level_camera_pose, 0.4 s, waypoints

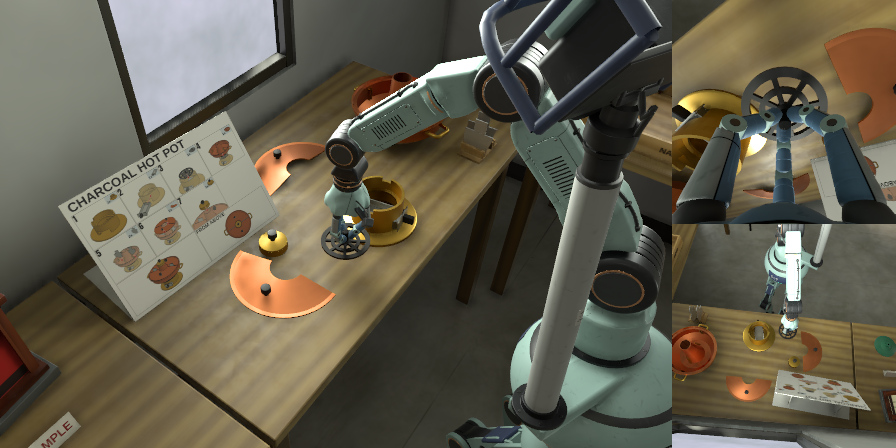R 23 950 905, -1 100 1, -100 -1 6, 8, tips 0 -11 146, 11 6 147, -11 6 147. Base. Camera 1888, 0 71 70, 100 0 0
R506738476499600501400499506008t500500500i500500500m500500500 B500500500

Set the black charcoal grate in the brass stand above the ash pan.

R514725491499600501402499521000t500515492i479489485m522488485
